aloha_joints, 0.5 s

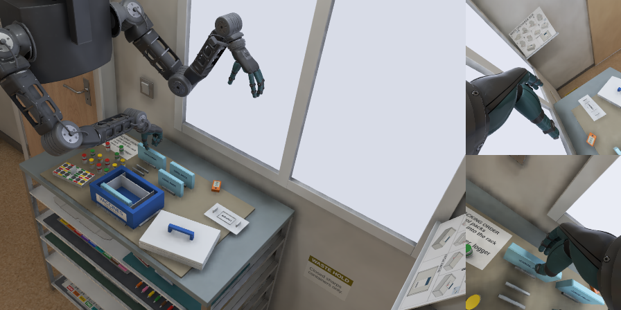R joints 40 -3 -105 85 34 -43 11, 173 242 118, -1 0 -100, -6 100 0, 29, tips 15 25 124, 24 68 126, 7 69 125, -10 41 66. L joints 37 18 7 114 19 -115 1, 546 342 525, 0 0 -100, -100 0 0, 96, tips 15 12 123, 21 -106 124, 4 -106 125, -13 -107 122. Torso joints 681. Base. Camera 1332 -798 1270, -45 66 -60, 77 63 11
[0.640, 0.308, 0.130, 1.985, 0.338, -1.999, 0.010, 1.00, 0.015, 0.012, 0.123, 0.021, -0.106, 0.124, 0.004, -0.106, 0.125, -0.013, -0.107, 0.122, 0.696, -0.057, -1.836, 1.491, 0.588, -0.745, 0.189, 0.30, 0.015, 0.025, 0.124, 0.024, 0.068, 0.126, 0.007, 0.069, 0.125, -0.010, 0.041, 0.066, 0.681, 0.000, 0.000, 0.000]

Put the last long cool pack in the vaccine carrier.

[0.642, 0.308, 0.130, 1.985, 0.338, -2.000, 0.010, 1.00, 0.015, 0.012, 0.123, 0.021, -0.106, 0.124, 0.004, -0.106, 0.125, -0.013, -0.107, 0.122, 0.585, -0.058, -1.762, 1.399, 0.573, -0.726, 0.051, 0.18, 0.015, 0.030, 0.124, 0.024, 0.062, 0.126, 0.007, 0.064, 0.125, -0.010, 0.041, 0.066, 0.680, 0.000, 0.000, 0.000]
